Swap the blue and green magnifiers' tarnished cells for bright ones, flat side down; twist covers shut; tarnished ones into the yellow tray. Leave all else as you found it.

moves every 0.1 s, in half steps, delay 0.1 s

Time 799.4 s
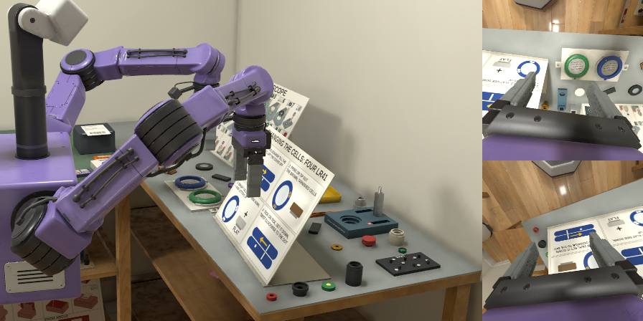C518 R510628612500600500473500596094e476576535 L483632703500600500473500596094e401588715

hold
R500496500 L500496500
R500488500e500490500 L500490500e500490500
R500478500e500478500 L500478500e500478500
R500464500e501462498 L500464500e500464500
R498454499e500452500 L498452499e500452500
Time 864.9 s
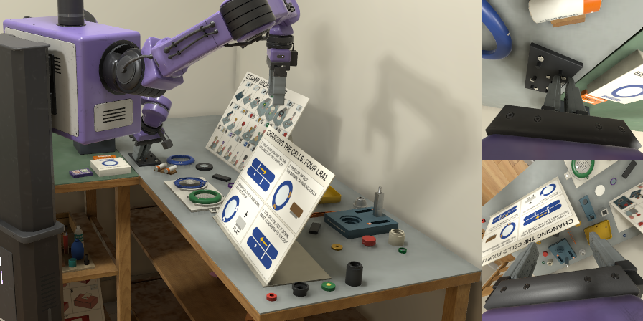C518 R528598692500600500494500600094e507536611 L426675801469587539422500437013e383571795

L500500500500500500496
hold
L500500500500500500497
hold
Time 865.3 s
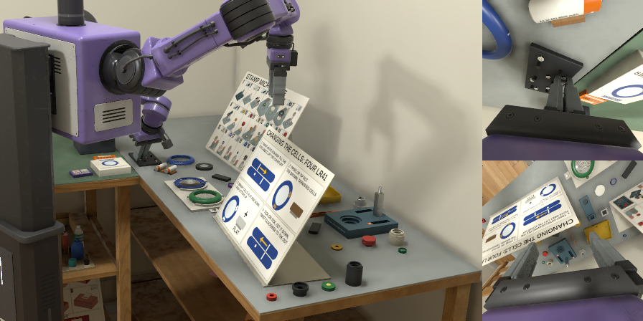C518 R528598692500600500494500600094e507536611 L426675801469587539422500437007e383571795

hold
L503466497
L510434487
L531426464
L553444437
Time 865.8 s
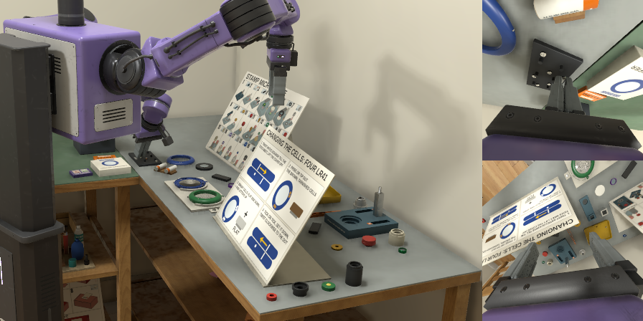C518 R528598692500600500494500600094e507536611 L427669800469587539422500437007e382566795

L570470415
L577488406e580512469
L580498402e582522464
L580500402
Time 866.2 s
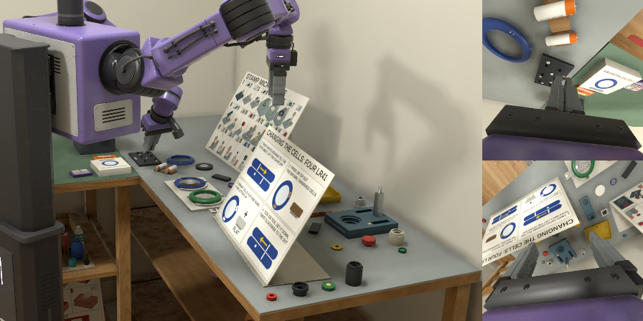C518 R528598692500600500494500600094e507536611 L439664786468586539422500437007e395567790

L580500402
L580500402
L580502402
R500500500 L578506407
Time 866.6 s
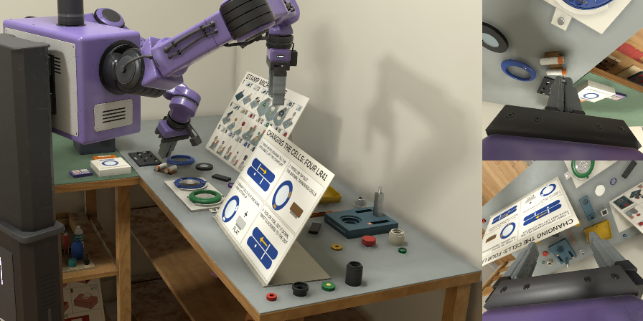C518 R528598692500600500494500600094e507536611 L453664769468586539422500437007e410571780

L563524424
L545542446
L523538470499502498500
L508524488
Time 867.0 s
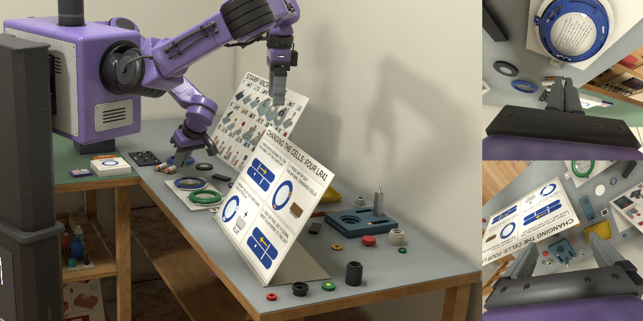C518 R528598692500600500494500600094e507536611 L463668757468586539422499437007e419577771

hold
L500502500
hold
L500500500
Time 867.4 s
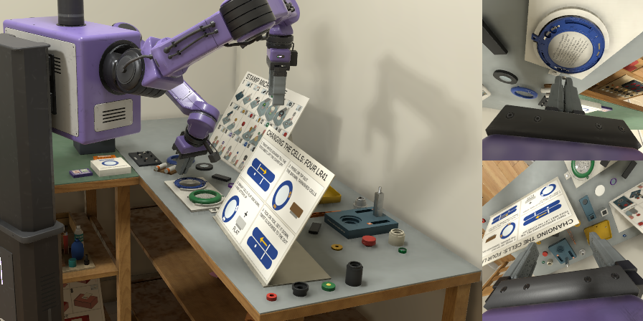C518 R528598692500600500494500600094e507536611 L464670756469587539422500438007e420577770

L501506502
L501514502
L501518502
L501516502
L500512500
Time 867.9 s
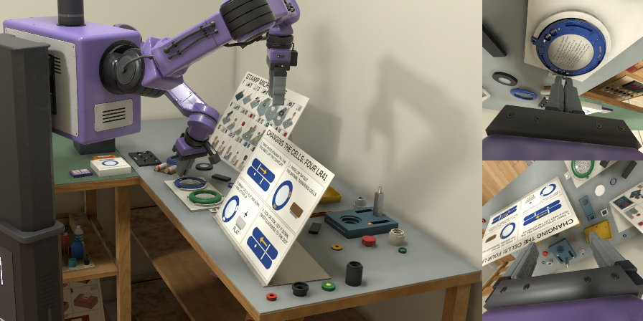C518 R528598692500600500494500600094e507536611 L464672756469587539422500438007e420579770

L500506500
hold
hold
L500500500500500500506
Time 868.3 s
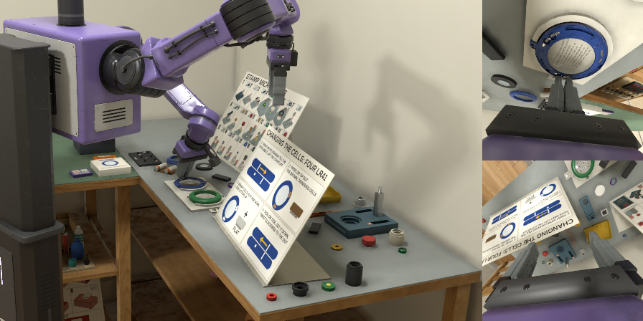C518 R528598692500600500494500600094e507536611 L464673756469587539422500438007e420580770

hold
hold
hold
L498466501
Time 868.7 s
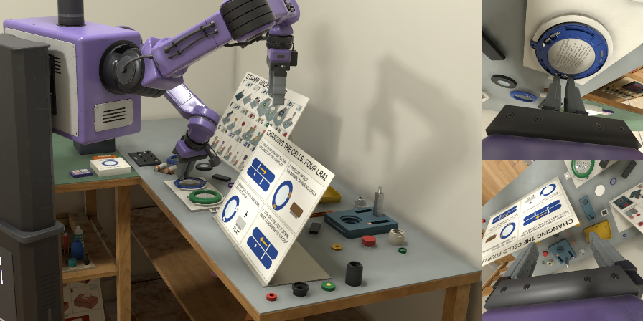C518 R528598692500600500494500600094e507536611 L464673756469587539422500438013e420580770

L494438507
L474436538
L451460573
L433484599
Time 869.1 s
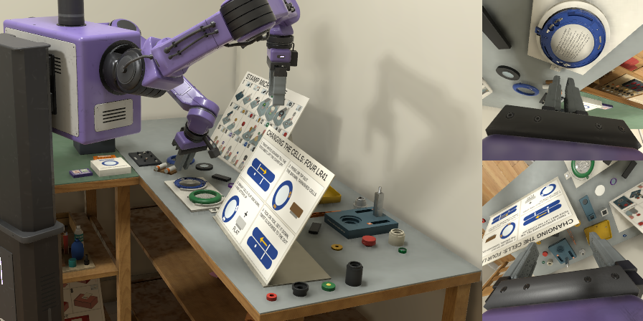C518 R528598692500600500494500600094e507536611 L462665759469587539422500438013e415572775

L427494610
L426498613
L425500611e417484556
L426500608e416488550
